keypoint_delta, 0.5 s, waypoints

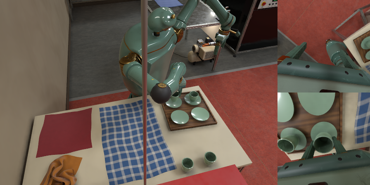R 209 891 899, 1 100 0, -97 0 -23, 56. L 545 744 1201, 0 100 0, -64 0 -77, 110. Base. Camera 1774, -2 69 72, 100 2 0

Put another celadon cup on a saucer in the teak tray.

R500515500490501499510501503 L500500500 B500500500
